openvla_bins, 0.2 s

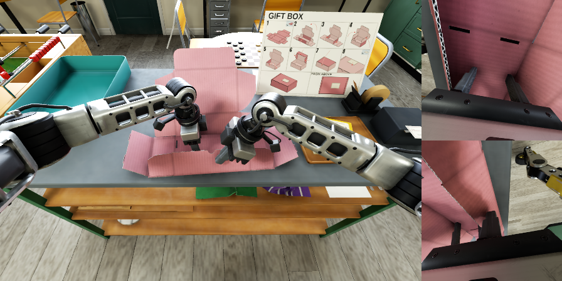R 27 54 538, -47 57 67, 5 78 -63, 0. L -43 12 616, 14 61 78, -5 -78 62, 65. Base. Head 0 52. Camera 1346, 0 -62 -78

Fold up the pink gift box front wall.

135 134 125 131 129 129 0 128 128 128 128 128 128 151 128 128 128 128 128
